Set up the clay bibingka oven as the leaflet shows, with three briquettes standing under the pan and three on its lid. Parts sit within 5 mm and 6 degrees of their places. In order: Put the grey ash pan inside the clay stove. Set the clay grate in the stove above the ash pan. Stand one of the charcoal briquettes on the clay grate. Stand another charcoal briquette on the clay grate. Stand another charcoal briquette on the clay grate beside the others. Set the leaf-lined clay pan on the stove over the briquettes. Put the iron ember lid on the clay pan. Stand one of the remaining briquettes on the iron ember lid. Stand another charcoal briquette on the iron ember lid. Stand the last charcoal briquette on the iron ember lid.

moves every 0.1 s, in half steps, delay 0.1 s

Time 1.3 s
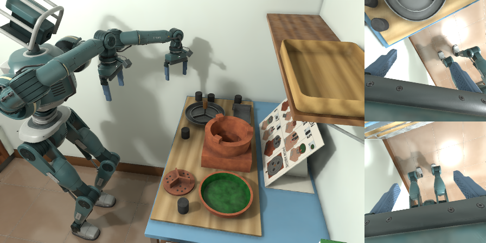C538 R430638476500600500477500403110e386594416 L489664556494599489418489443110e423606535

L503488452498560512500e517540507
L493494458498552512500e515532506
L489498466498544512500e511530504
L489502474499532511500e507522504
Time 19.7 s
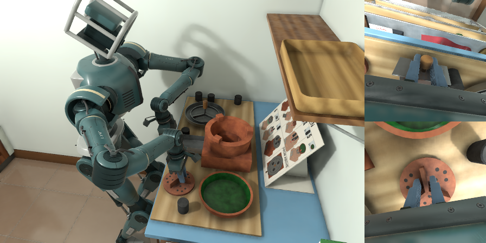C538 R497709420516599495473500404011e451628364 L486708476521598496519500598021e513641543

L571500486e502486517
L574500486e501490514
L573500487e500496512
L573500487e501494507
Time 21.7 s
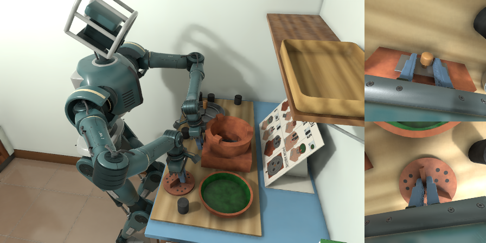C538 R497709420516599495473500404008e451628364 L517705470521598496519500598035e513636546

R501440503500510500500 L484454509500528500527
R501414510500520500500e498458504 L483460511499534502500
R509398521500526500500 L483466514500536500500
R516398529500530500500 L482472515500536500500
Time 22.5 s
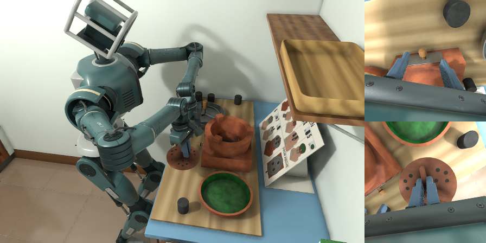C538 R504676430513599490443500418008e460612373 L509691477517598487562500578062e512629559

R563434555500530500500e557454567 L484508525500528500500
R569442558500530500500e557464572 L488510518502522501500
R573454558501530498500e555474578 L493508510501514503500
R578468558501530498500
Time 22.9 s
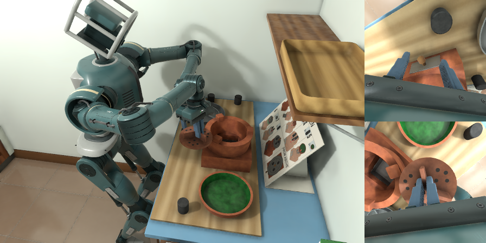C538 R518663442510599487426499433008e472603389 L506692481514598484576500565062e511629564

R585482558501530498500
R587498557500530500500
R584516550500528500500
R581532544501528498500
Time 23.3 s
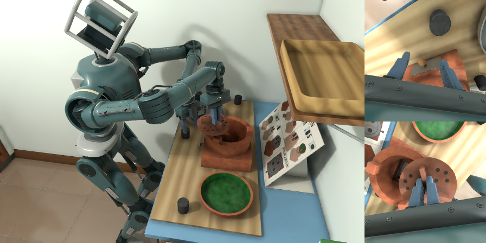C538 R536660454507599485413499451008e484605408 L506692482513598484577500564062e511630565

R567540532499524497500 L499500502
R549538520499518497500
R527526508501510498500
R512512500500504500500
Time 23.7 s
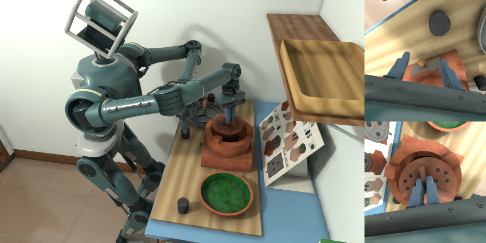C538 R548668460506598483406500466008e489611420 L506692482513598484577500564062e511630565

hold
L500500500
hold
R500508500
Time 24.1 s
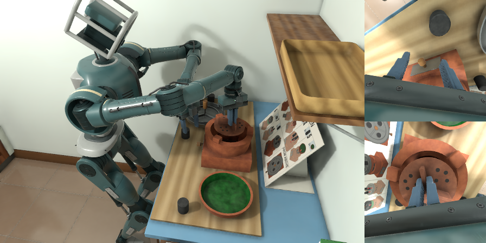C538 R549669460505598483406499466008e489611420 L506692482513598484577500564062e511630565

R500524500
R499542502
R500552500
R500556500
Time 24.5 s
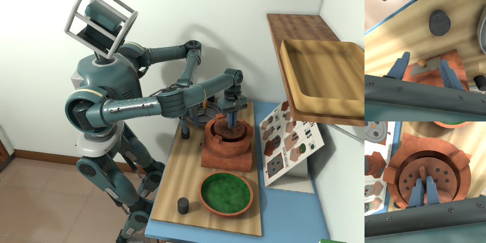C538 R549676460505598483406499466008e490615420 L506692482513598484577500564062e511630565

R498558499
R500552500
R499540502
R499528502
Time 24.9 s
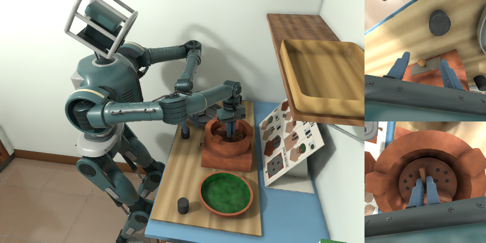C538 R549688460505598483406499466008e491621420 L506692482513598484577500564062e511630565

R499520502
R500512500
hold
R498500499
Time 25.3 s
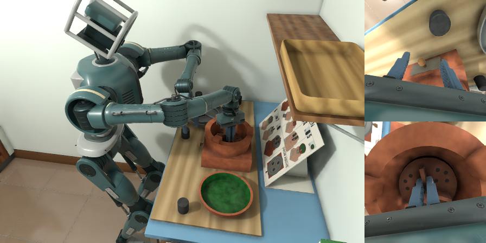C538 R549692460505598483406499466008e492623420 L506692482513598484577500564062e511630565

hold
hold
R500502500499502502513
hold
R500502500500500500500
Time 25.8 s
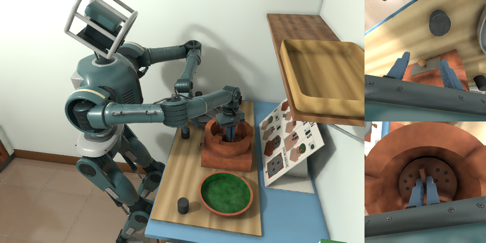C538 R549692460505598483406499467016e492623420 L506692482513598484577500564062e511630565

hold
R500486500
R500462500
R492436493500494500500
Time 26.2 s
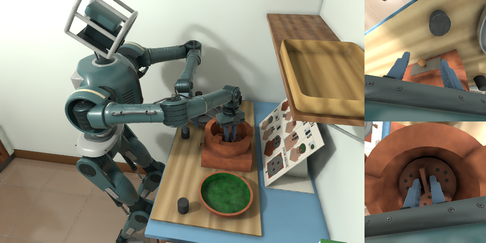C538 R549689460505598483406499467021e491621420 L506692482513598484577500564062e511630565

R478418481500486500500e481444464
R457416465500478500540
R435432451499474502540
R420454443499474502539 L507500504500504500500
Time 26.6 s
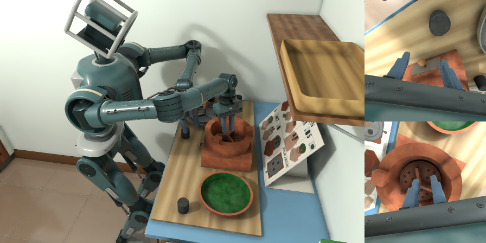C538 R541672453508598484411499454032e486609408 L506692482513598483577501564062e511630565

R411474442502474501500 L519500511502512501500
R402492449502472501500 L534500521505522503500
R397506460499472502500 L545498531507532504500
R397518476499474502500 L552494538507536504500
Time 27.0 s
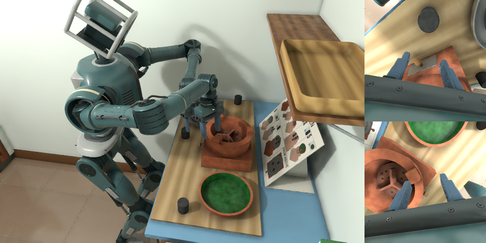C538 R520669443511598486423500437062e474606388 L512692486509598485586500552062e510630569

R397528492499474502500e461502454 L556492540507538504500
R412532507499478502500e478502474 L557492538510538503500
R436528517501484503500e493502492 L557494533510538503500
R463518518501490503500 L560496528508538502500
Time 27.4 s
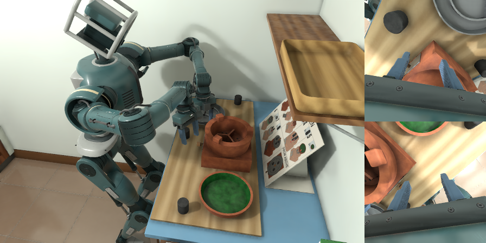C538 R502675444513598488434500425062e468607382 L524690494503599489596500526062e508629573

R485508510 L562498525509538500500
L564502521509540500500
L566504518509540500500
L568504514510538499500
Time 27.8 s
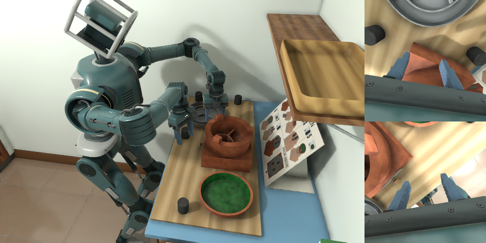C538 R500676445513599488435499424062e469607382 L536690498499600494600501502062e509629571

L568506512510538499500
L568508510511540497500
L569510508509540496500
L569510508509538496500
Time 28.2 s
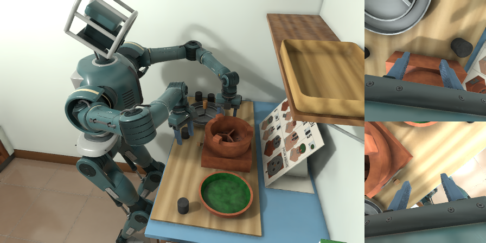C538 R500676445512599488435499424062e469607382 L552692500500600502595500470062e512630562

L570510506509538496500
L569510503509538496500
L567510502507538495500
L558510502506532494500
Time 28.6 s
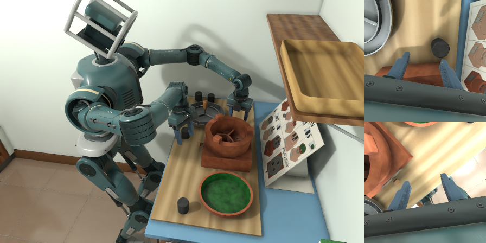C538 R500676445512599488435499424062e469607382 L567694501504600508584501445062e513632551

L545508502505524496500
L527504501504516497500
L512502500
hold
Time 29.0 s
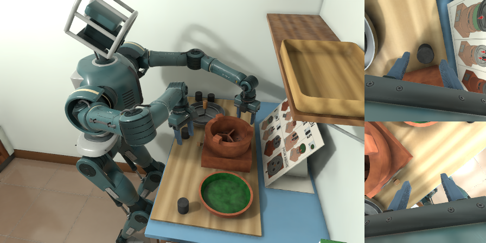C538 R500676445512599489435499424062e469607382 L574695501507599509576501435062e513633545

hold
hold
L500518500499500497500
L500536500
L500544500
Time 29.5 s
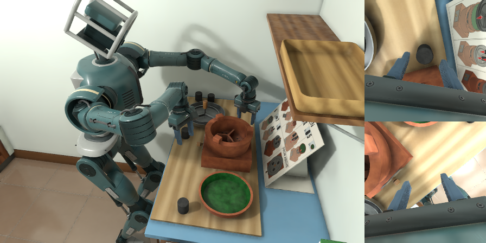C538 R500676445512599489435499424062e469607382 L574698501508599509576500435062e513635545

L500538500500500500460
L500528500500500500460
L500518500500500500460
L500510500500500500460
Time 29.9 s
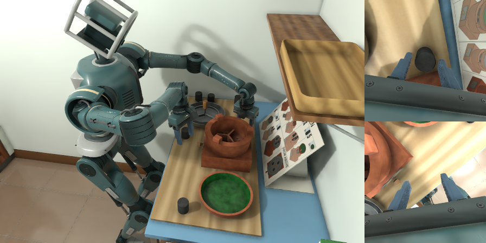C538 R500676445512599489435499424062e469607382 L574705501508599509576500435049e513638545

L500504500500500500460
L500504500500500500490
L500504500500500500490
L500504500500500500490
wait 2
L501484498500502500500
L502458496500506500500
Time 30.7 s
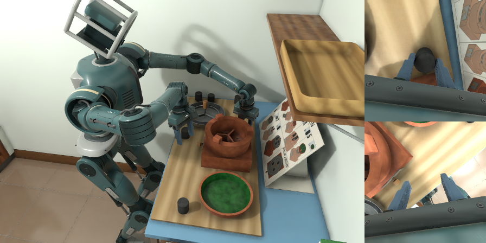C538 R500676445512599489435499424062e469607382 L574705501508599509576500435041e513638544

L506426494500514500500
L507408490500524500500
L501400485500528500500
L494400481500530500500
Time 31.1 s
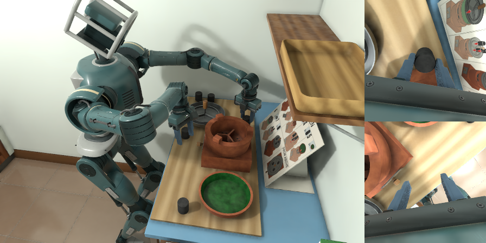C538 R500676445512599489435499424062e469607382 L575687499510599508565500424041e513629544

L481402472500532500500
L470410463499532502500
L454426450500530500500
L445446438500530500500e494466490
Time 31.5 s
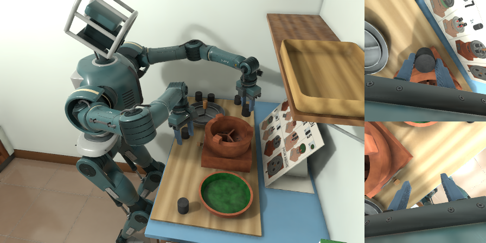C538 R500676445512599489435499424062e469607382 L570670493511599505548500412041e512621544

L443472425500530500500e496476475
L448494415500530500500
L462514411502530501500
L478522415500528500500
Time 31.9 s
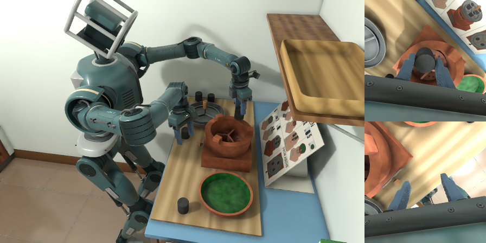C538 R500676445512599488435499424062e469607382 L558666474512599503525500403041e511617536

L492524432499522502500
L499518452500514500500
R500500500 L502510476
L501502494498502499500
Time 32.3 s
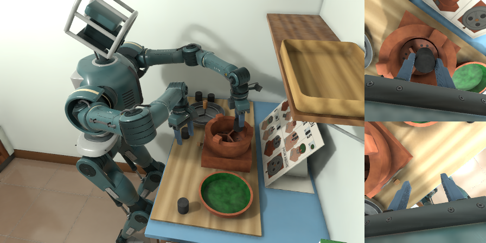C538 R500676445512599489435499424062e469607382 L557669463512599502513501401041e509619525

L500500500
hold
hold
hold
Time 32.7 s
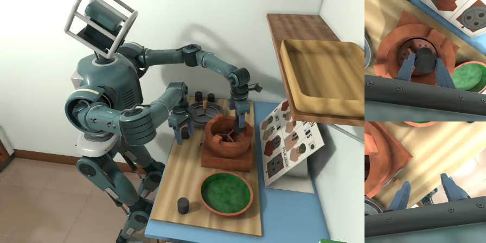C538 R500676445512599489435499424062e469607382 L557669463512599501513500401041e509620526

L500518500
L502536501
L502550501
L502552501
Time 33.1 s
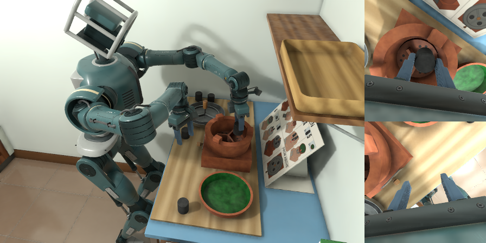C538 R500676445512599489435499424062e469607382 L557676463512599501513500401041e510623526

L499548502
L500536500
L500524500
L500516500
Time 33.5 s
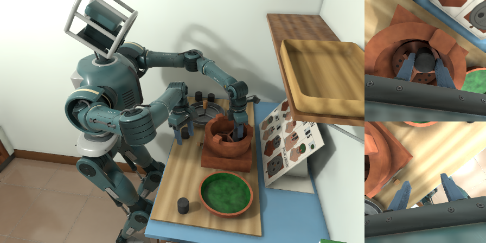C538 R500676445512599489435499424062e469607382 L557684463512599501513500401041e511626527

L500510500
hold
hold
L500502500500500500510
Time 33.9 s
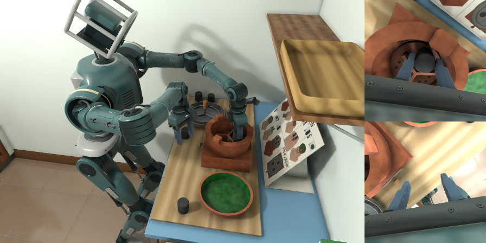C538 R500676445512599489435499424062e469607382 L557685463512599501513500401041e511627527

L500502500500500500509
hold
hold
R500504512 L500488500
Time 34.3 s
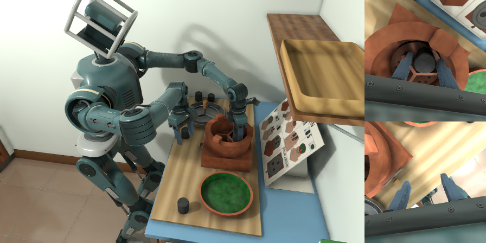C538 R500676445512599489435499424062e469607382 L557685463512599501513500401050e511628527

R502512530 L500466500
R502520556502500501500 L500446512500498500500
R501528578 L503434529500494500500
R501532594502500501500 L511444556500488500500
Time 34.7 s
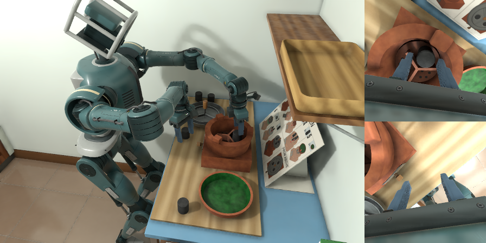C538 R501680456512599489435499424062e476608391 L557676466512599502515500401050e511622529

R501534598504500502500 L519470583500484500500
R501536598 L526494598500482500513
R501538598504500502500e541518595 L529508602500480500500
R500540596 L530516600500480500500
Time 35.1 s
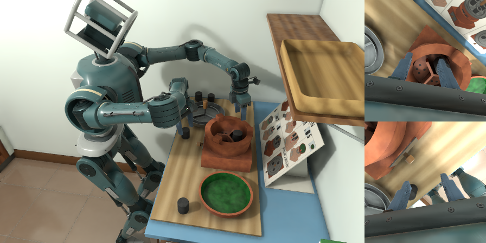C538 R501686474511599490435500424062e485611405 L561672482512599503526500403057e512620541

R500540589504500502500 L530522600500482500500
R497538576 L531526599500482500500
R498532554 L530530596502482501500
R499522531 L529532593502482501500
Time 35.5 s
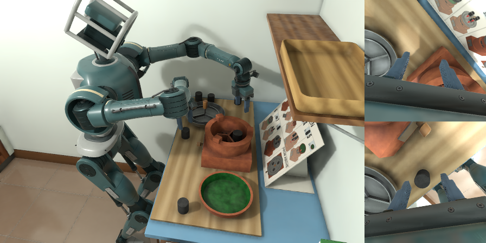C538 R501695493509599492435500424062e492617426 L568677506512599505541500409063e511623559

R500510513502500501500 L526534590500482500500
L522532576500484500500
L517526557500488500500
L511516534500492500500
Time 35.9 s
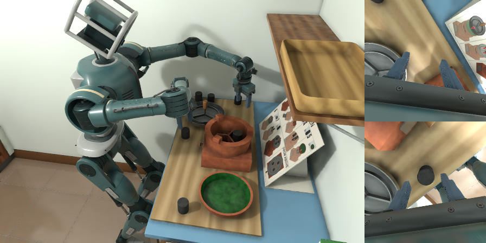C538 R501696494509599492435500424062e492619427 L573684522511599506551500414063e510627567

hold
L501500503
hold
hold
R501518498
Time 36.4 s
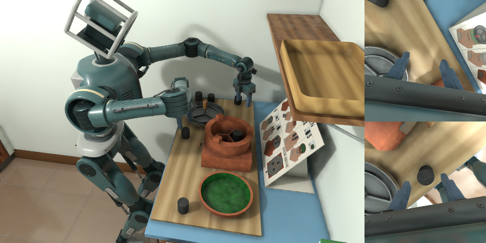C538 R501696494509599493435500424062e492619427 L574685524511599506552500415063e510627568

R501536498500498500500
R500544500
R500538500500500500460
R500528500500500500460
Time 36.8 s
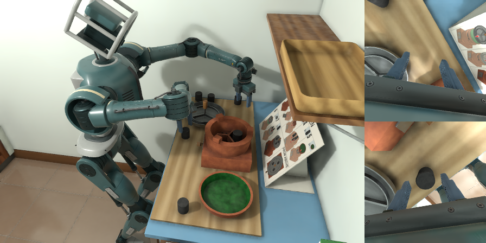C538 R501702494509599493436500423062e493622428 L574685524511599506552500415063e510627568

R500518500500500500460
R500510500500500500460
R500506500500500500490
R500506500500500500490
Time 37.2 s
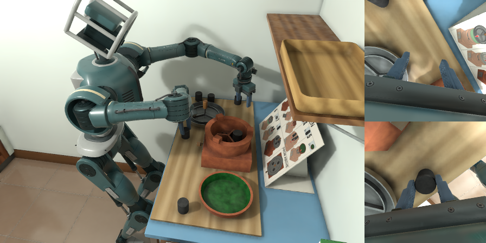C538 R501706494509599492436500424040e493624429 L574685524511599506552500415063e510627568

R500506500500500500490
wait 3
R500482500
R502454496
R509424484498502499500
R517408473500504500500
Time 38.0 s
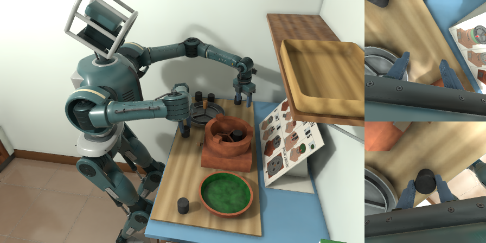C538 R501700494509599492435500424040e492619426 L574685524511599506552500415063e510627568

R531402464500506500500
R543406459
R552412458499504502500
R560416457499504502500
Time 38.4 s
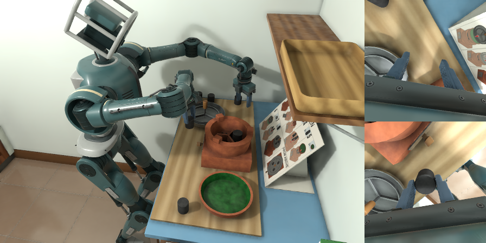C538 R509680486509599492433500426040e489610417 L574685524511599506552500415063e510627568

R566422458500504500500e484466480
R575430459499504497500
R586444460498506499500
R592464466500506500500
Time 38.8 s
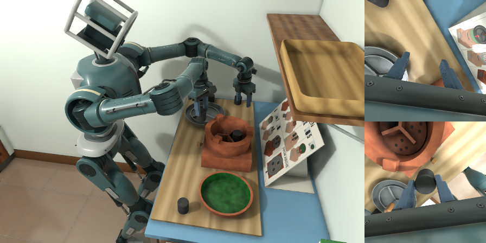C538 R523664477508599491431500428040e486605415 L574685524511599506552500415063e510627568

R591502479
R583534493499504497500
R562548504
R536544508
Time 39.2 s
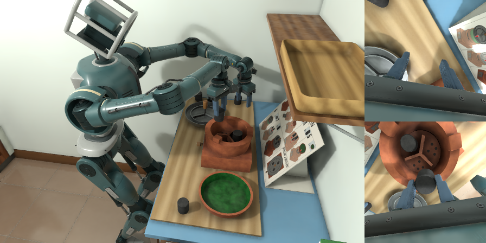C538 R542666473508599491428499431040e489611421 L574685524511599506552500415063e510627568

R514528508
hold
R499502502
hold
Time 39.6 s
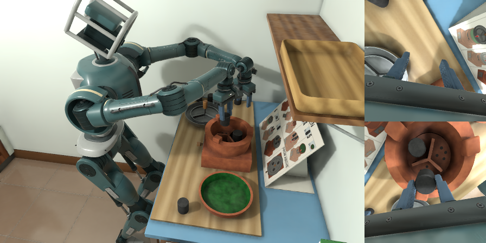C538 R545670474509599491428500431040e490613423 L574685524511599506552500415063e510627568

hold
R500500500
R500508500502502501500
R503526499
R503544499502502501500
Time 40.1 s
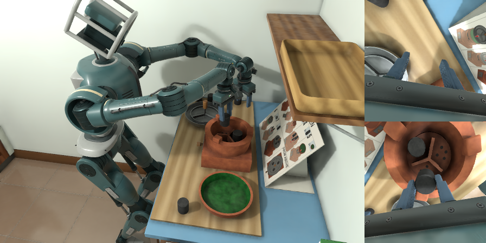C538 R545673474508599491427500431040e491614422 L574685524511599506552500415063e510627568

R500554500
R500552500
R500542500
R500530500
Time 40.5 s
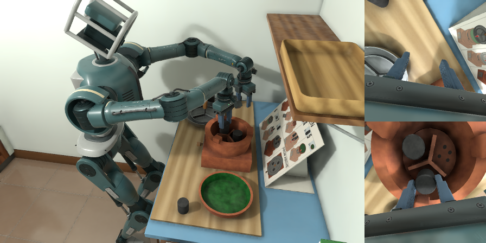C538 R545683474508599492427500432040e492619422 L574685524511599506552500415063e510627568

R500522500
R500512500
hold
R500504500
hold
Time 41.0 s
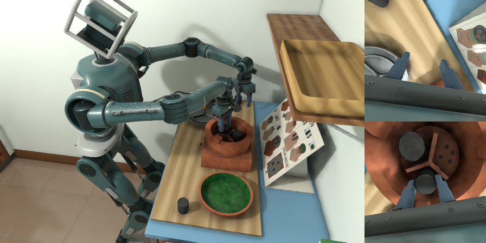C538 R545686474508599492427500432040e492621422 L574685524511599506552500415063e510627568

hold
R500504500500500500510
R500504500500500500509
hold
hold
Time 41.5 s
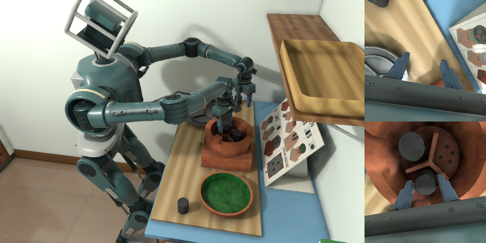C538 R545687474508599491427500432049e492621422 L574685524511599506552500415063e510627568

R500488500 L505498507
R500466500 L515494519
R502444488500498500500 L524492536
R507434467500494500500 L532490554
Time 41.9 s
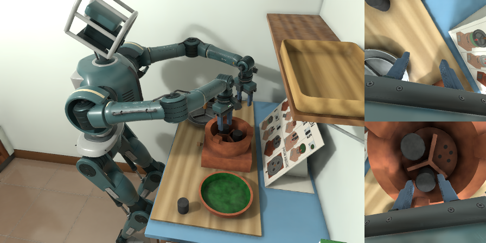C538 R545682473508599492427500431049e492620422 L576684526511599506552500415063e510627568

R515442440500490500500 L535496565
R521458416500488500500 L534502567
R524476402499486502475 L528508556
R524488397499486502500 L520508543
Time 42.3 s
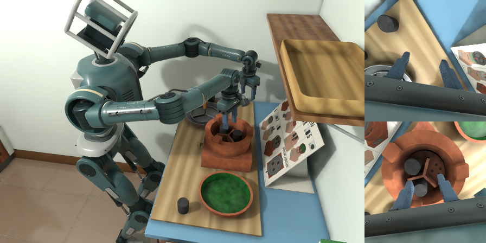C538 R549671457508599492434500425048e488614411 L584684541510599506552499415063e510628569

R525502395500486500500e481502444 L511508526
R522516396500486500500 L505504512
R521534402500486500500
R519552410500486500500
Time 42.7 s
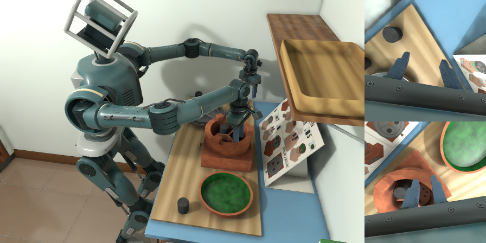C538 R553673437509599493441500419024e485615402 L586685544510599506552499415063e510629569

R517566423500488500500
R512576440500488500500 L500500500
R507574458498488499500
R504560472498492499500
